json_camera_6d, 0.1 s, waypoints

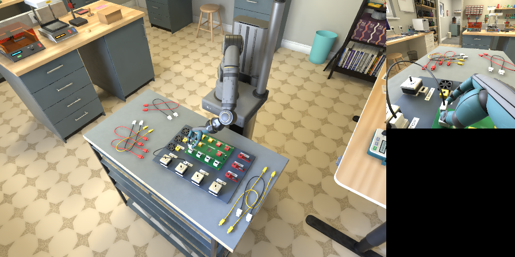R -8 75 1076, -39 90 19, -73 -43 53, 5, tips 9 28 104, 13 54 105, 6 38 54. Base. Camera 1758, -5 -68 -73
{"arm": {"position": [-0.008, 0.075, 1.076], "rotation": [-0.560, -0.071, -0.825, -0.731, -0.427, 0.533], "gripper": 0.005, "thumb": [0.009, 0.028, 0.104], "index": [0.013, 0.054, 0.105], "middle": [0.006, 0.038, 0.054]}, "base": [0.000, 0.000, 0.000]}

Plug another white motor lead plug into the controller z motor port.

{"arm": {"position": [-0.008, 0.079, 1.082], "rotation": [-0.546, -0.082, -0.833, -0.742, -0.415, 0.527], "gripper": 0.000, "thumb": [0.011, 0.036, 0.102], "index": [0.014, 0.046, 0.103], "middle": [0.006, 0.038, 0.054]}, "base": [0.000, 0.001, 0.000]}
